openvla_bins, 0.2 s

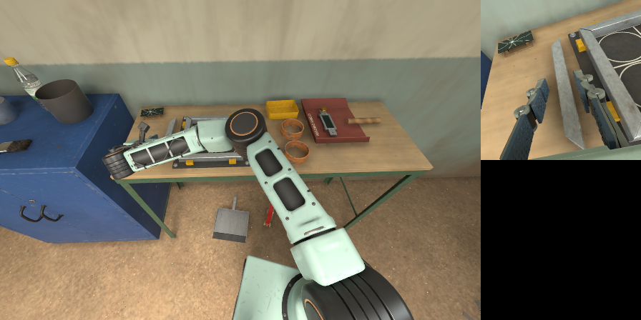R -318 -87 785, 1 -35 94, 100 0 -1, 43. Base. Camera 1454, 0 -61 -79

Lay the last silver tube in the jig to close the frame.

128 119 148 128 127 128 76 128 128 128
